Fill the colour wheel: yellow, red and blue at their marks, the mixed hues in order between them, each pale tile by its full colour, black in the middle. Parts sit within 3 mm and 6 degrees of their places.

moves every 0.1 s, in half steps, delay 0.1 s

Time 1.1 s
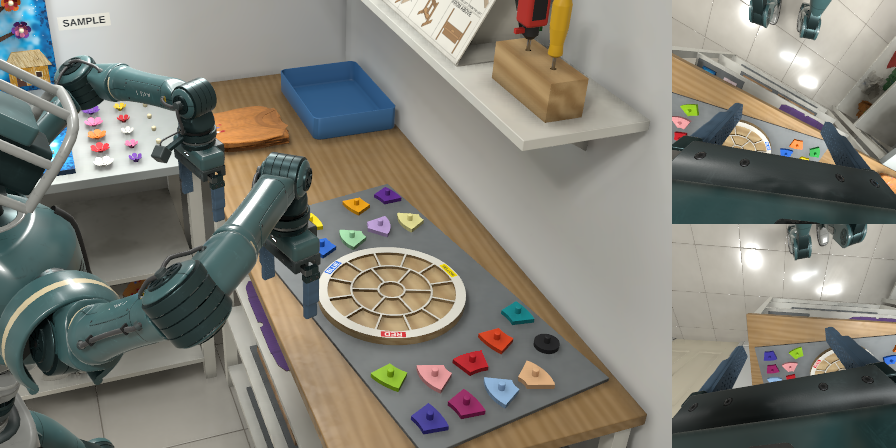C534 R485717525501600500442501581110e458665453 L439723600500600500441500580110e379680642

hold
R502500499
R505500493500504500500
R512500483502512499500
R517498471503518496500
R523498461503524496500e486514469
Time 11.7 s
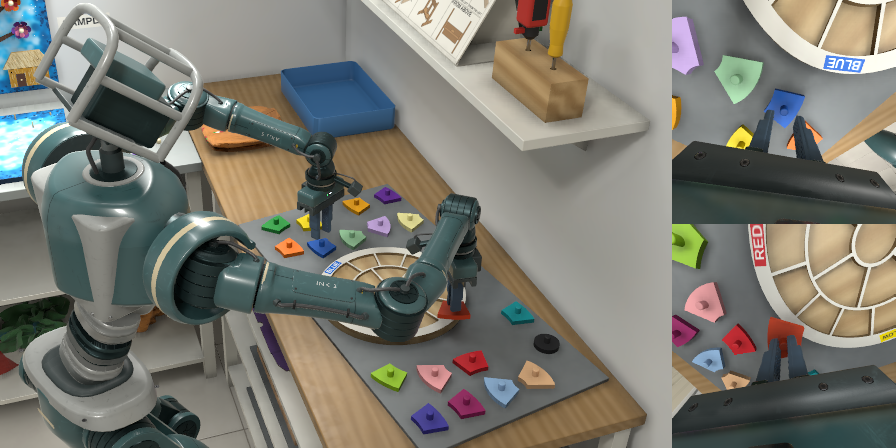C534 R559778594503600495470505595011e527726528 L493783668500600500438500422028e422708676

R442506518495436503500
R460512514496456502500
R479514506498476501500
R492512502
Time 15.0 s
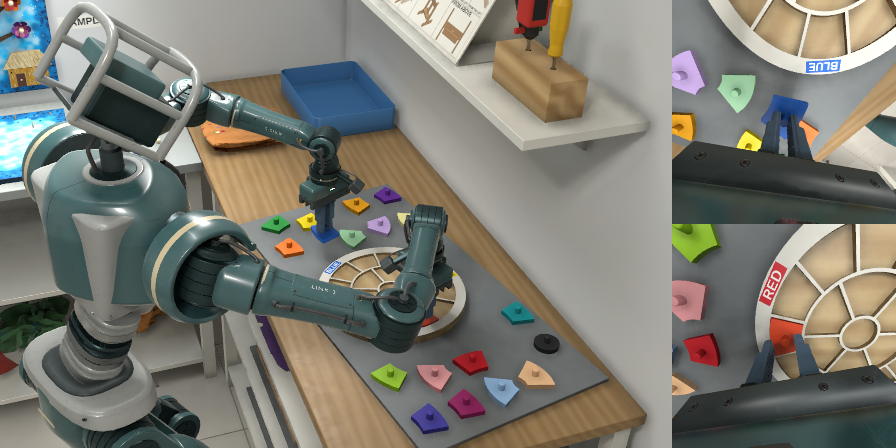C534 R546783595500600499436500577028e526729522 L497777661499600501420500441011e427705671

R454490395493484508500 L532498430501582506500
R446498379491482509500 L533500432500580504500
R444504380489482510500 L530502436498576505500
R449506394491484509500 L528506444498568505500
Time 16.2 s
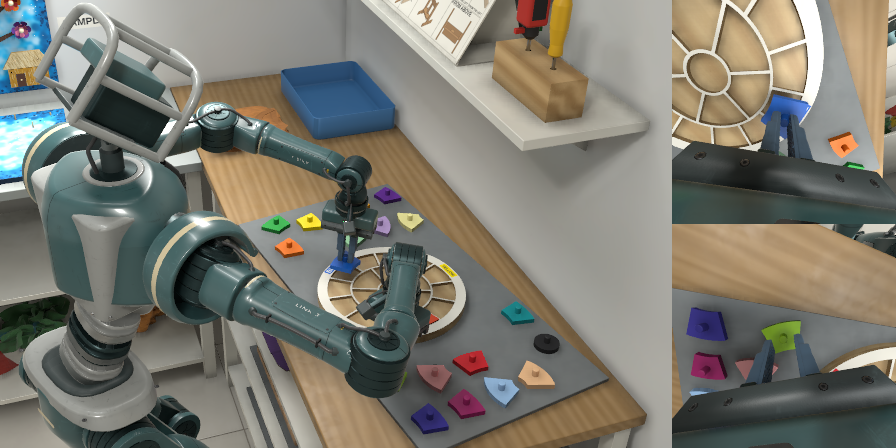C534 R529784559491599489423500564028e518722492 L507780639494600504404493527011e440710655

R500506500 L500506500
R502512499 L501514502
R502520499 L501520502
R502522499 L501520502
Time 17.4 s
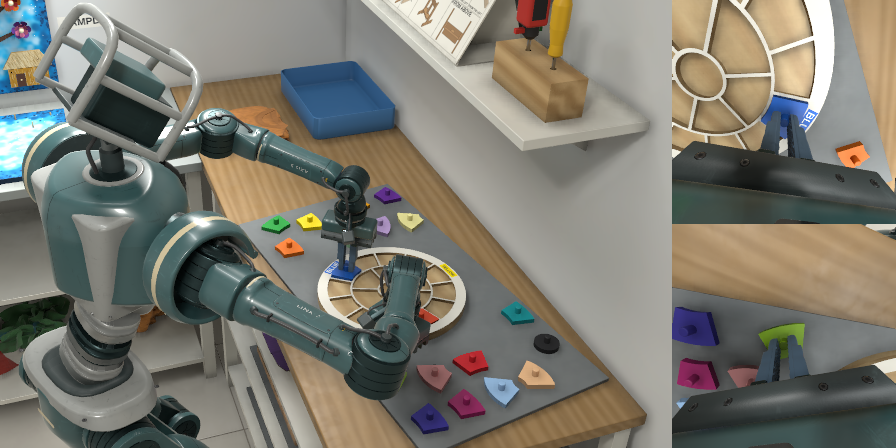C534 R530790558491599489422500563012e518724493 L508787639497600503404496527011e440714656

L498504501
L498502501499500498500
hold
hold
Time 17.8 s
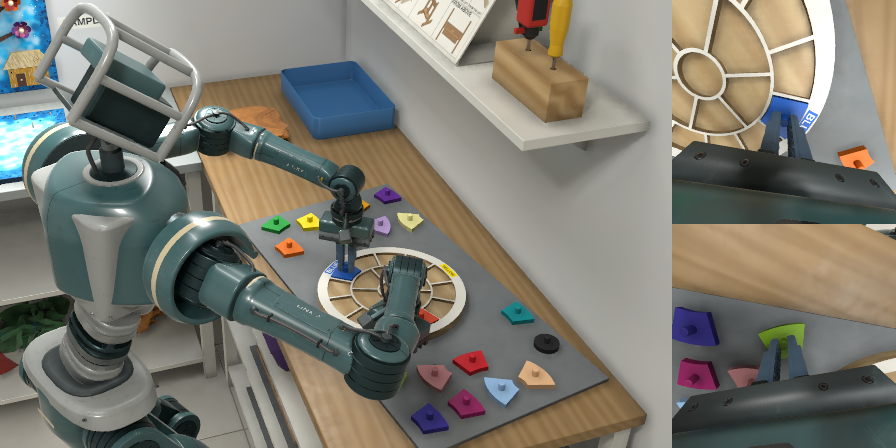C534 R530790558491599489422500563011e518724493 L508787639500600501404500527011e438714659

R500478500 L500502500500500500517
R500456500 L500500500
R501446502499504498500 L500496500
R502448508499510498500 L501488502
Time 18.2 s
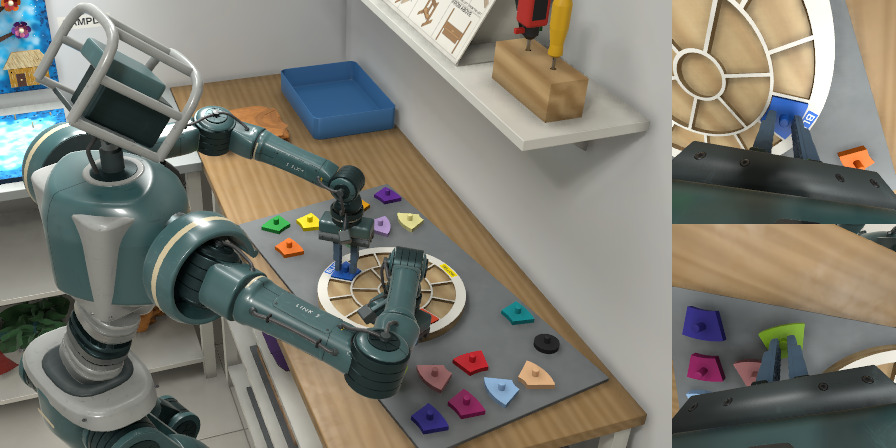C534 R530783559491599489423500564011e518722492 L508787639500600501404500527028e438714659

R507462528500526496500 L499478503500498500500
R511478548501546493500 L496472506502490499500
R515490566502564490500 L487472518503472496500
R517496579504576489500 L476478532504452494500
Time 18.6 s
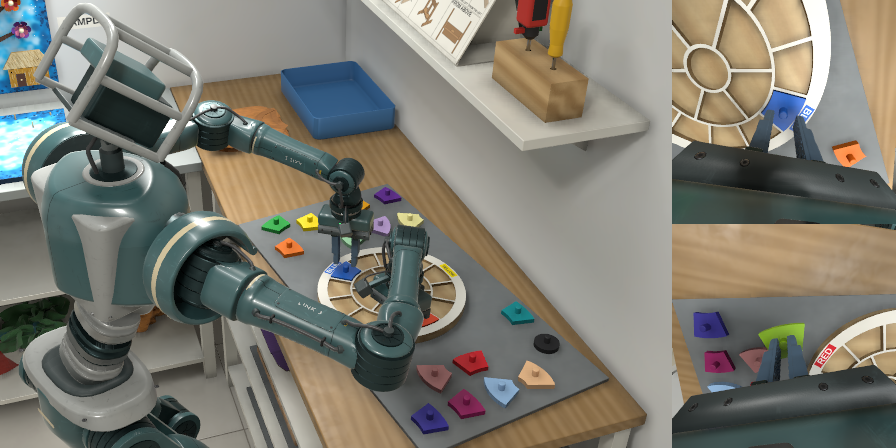C534 R532777568493599492447503585011e521724499 L506782641501600502402501518028e436710661

R518498585504582489500 L464486545505434493500
R520498584504582491500 L459496552504422491500
R519498582507582492500e515510566 L458498555505416488500e455472543
R517498583507582492500 L457498553504416487500e455470539
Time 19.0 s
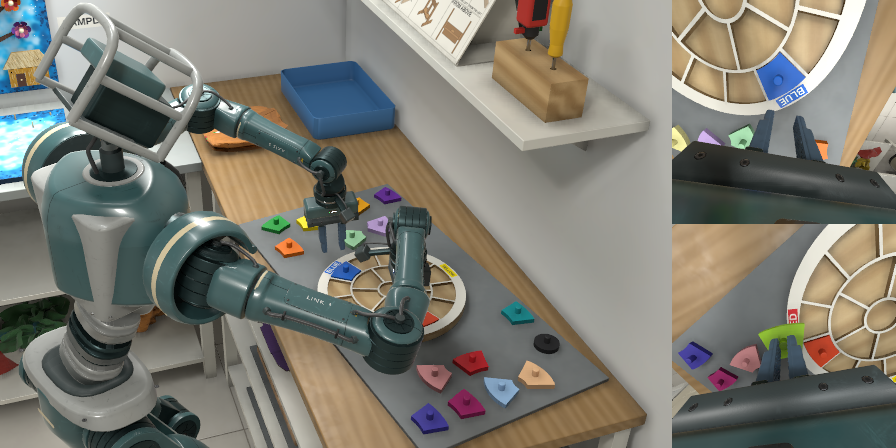C534 R536777584496600497498503600011e524727511 L499780650505600507405507471028e429706669

R517500583506584495500 L457496553504416485500
R518500585509584496500 L456498556501416484500
R520498584509582496500 L456498556500416482500
R519496582510582497500 L458496555499418480500
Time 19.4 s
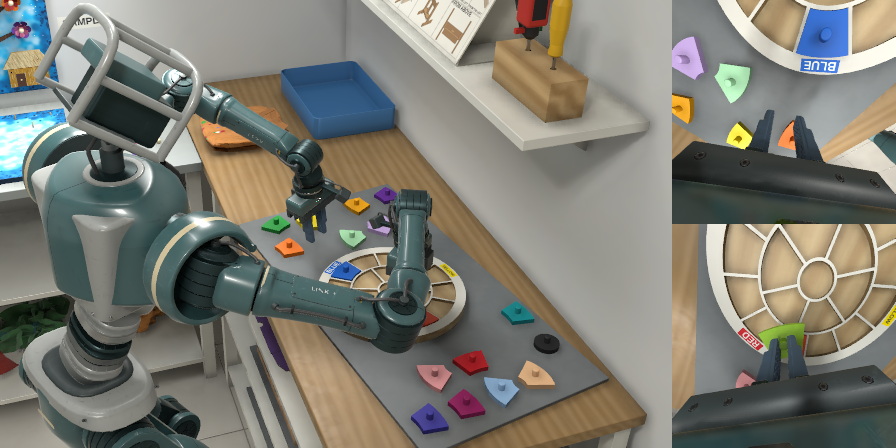C534 R541777605502600504563496578011e527730529 L489779663511598515448519417028e416700679

R517498583511582499500 L458498555498418479500
R518500585512582501500 L456498556497416477500
R518500585513582503500 L455498554495418476500
R519500582514582502500 L457500553494420474500e445496523
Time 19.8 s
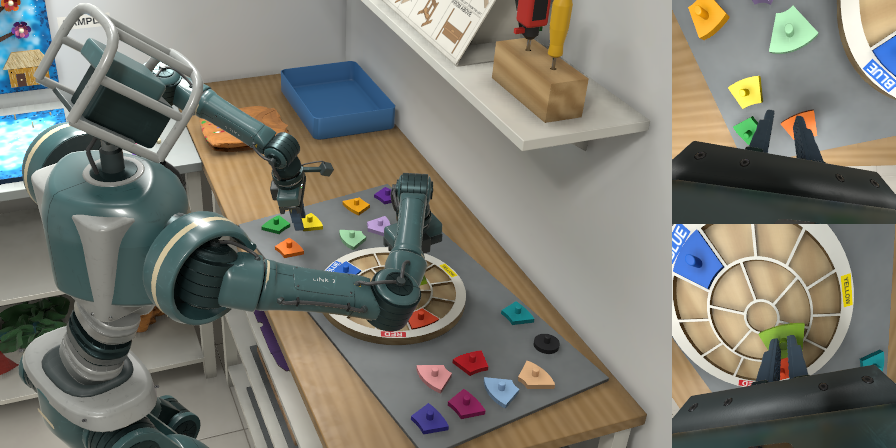C534 R544777620505599509594492534011e525731541 L480779674516596521501521402028e407699684

R519500582515582504500 L458500555494418474500
R519502582516580505500 L460502554493420472500
R517504579514576506500 L460506549493426472500
R515506569512566505500 L463508543492436475500
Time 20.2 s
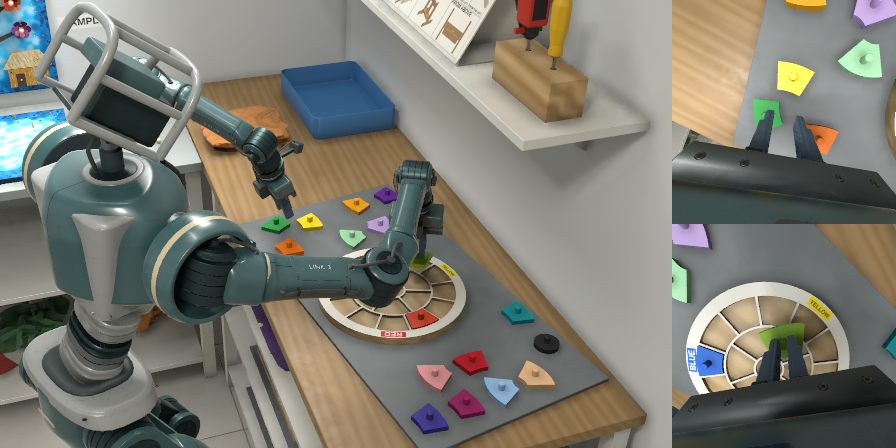C534 R549777640509598516594496467011e520731561 L470779687522593529565508424028e391701690

R510510546509546504500 L477510530494456483500
R506514526507524501500 L488512517497476490500
R504512509504510500500 L496510504
R501510502 L498508501500498500500
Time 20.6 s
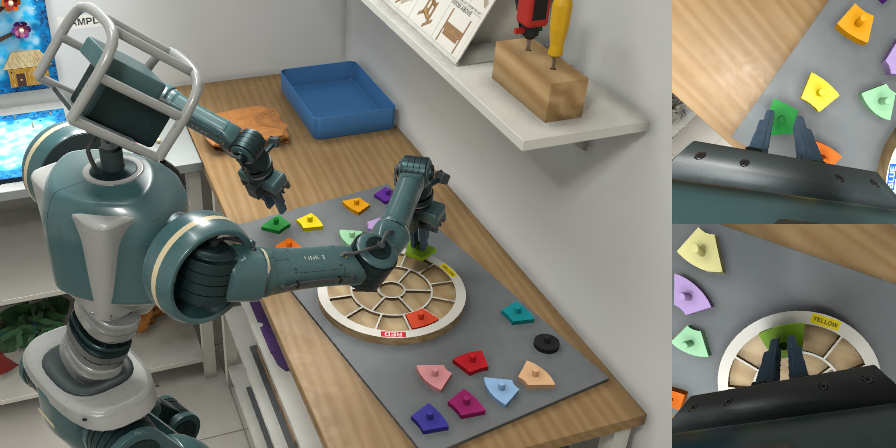C534 R550780647512598519584500446011e517731567 L467782691524592531580500440028e386704691

hold
L500502500
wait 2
R497508499 L500506500
R495516498 L500512500
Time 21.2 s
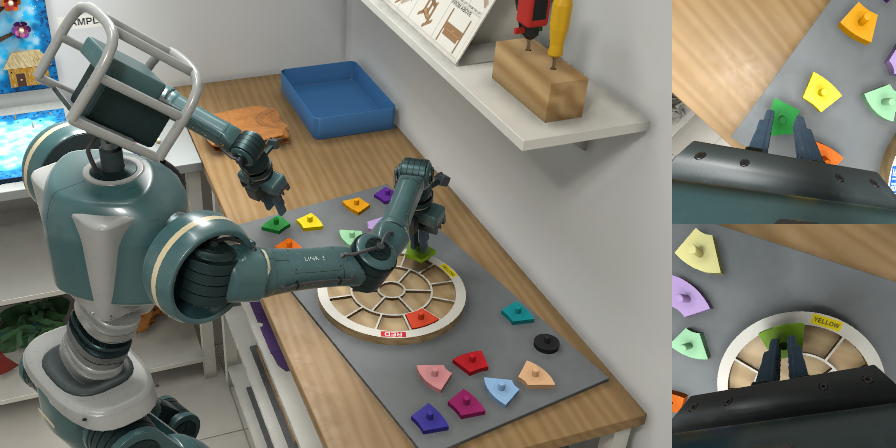C534 R550780647512598519584500446011e516731567 L466782691523592531580500440028e386704691

R495522498 L502520499e506500499
R497520499 L502524499e513506498
R499516498 L500522500
R497512499 L499520498
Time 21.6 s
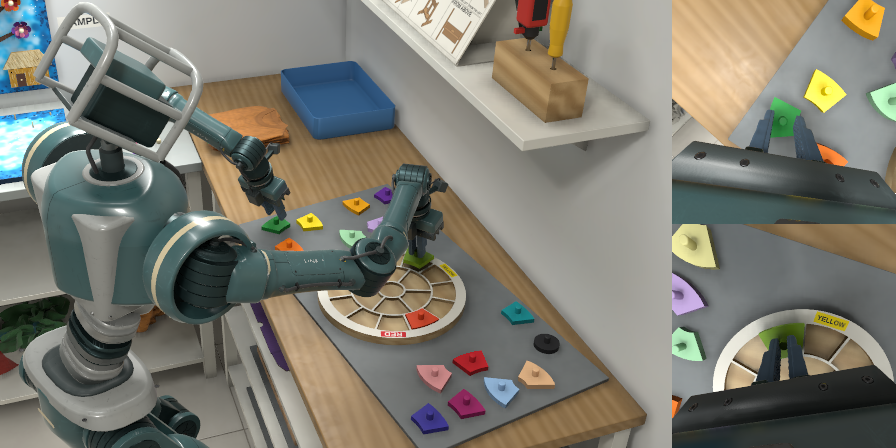C534 R549785647512598519584500446011e516733567 L467787691523592531580500440028e388705691

R496508497 L499514498
R497504495 L500508500500500500472
R500506496496500502500
R501508502494500505500
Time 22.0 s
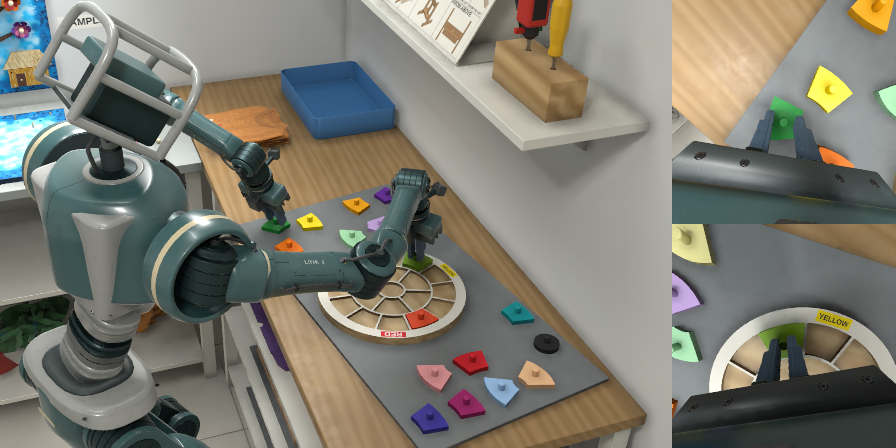C534 R549786646512598519585500447011e516734566 L467789691523592531580500440019e388707691

R501508502490500507500
R501506502491500504500
R501502502495500503500
hold
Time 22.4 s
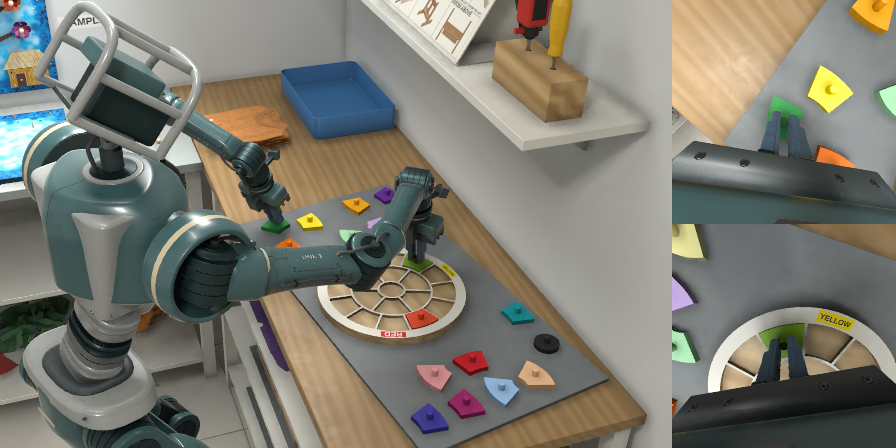C534 R549788646508599513585500447011e514732571 L467789691523592531580500440011e388707691

hold
hold
R500502500500500500517 L500478500
R500500500 L502454499
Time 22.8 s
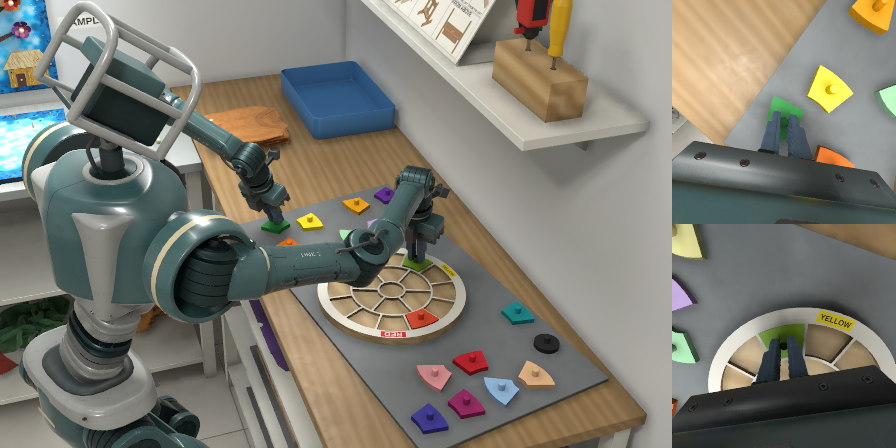C534 R549788646507599512584500446011e513732572 L466789691523592531580500440011e388707691

R500496500 L505444497
R500488500 L511448495501504502500
R503478496 L533464481501514502500
R511472490501504497500 L562480464499526503500e551484486
